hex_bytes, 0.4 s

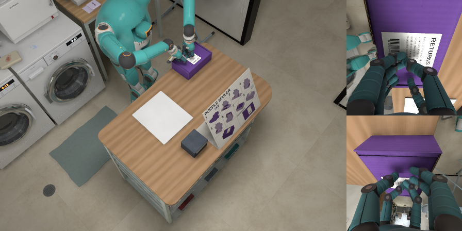R 4 1597 1309, 37 90 22, -72 14 68, 22, tips 0 -20 146, 12 18 146, -12 19 147. L 46 1604 1348, 0 100 0, 71 0 -71, 0, tips 0 2 144, 12 -4 145, -12 -3 146. Base. Camera 2575, -3 87 48, 100 4 0

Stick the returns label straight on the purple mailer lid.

800800800800800800D0D80080080080080B80D800800800808A1F7FF800800800FFF800800800800800800800800800800800800
